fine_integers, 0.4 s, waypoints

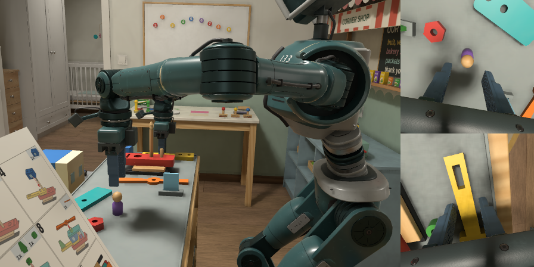R 496 -138 25, 1 0 -100, 10 -100 1, 35. L 498 295 101, -1 0 -100, 8 -100 0, 46. Base. Camera 229 1005 391, 11 -96 -24, -99 -13 3
49638,-13776,2466,31327,1533,199,3469,49828,29514,10143,-31367,-1288,116,4582,0,0,0

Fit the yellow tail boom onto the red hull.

49614,-13741,2398,31337,1533,214,0,49827,29507,10140,-31368,-1287,116,4582,5,0,-1
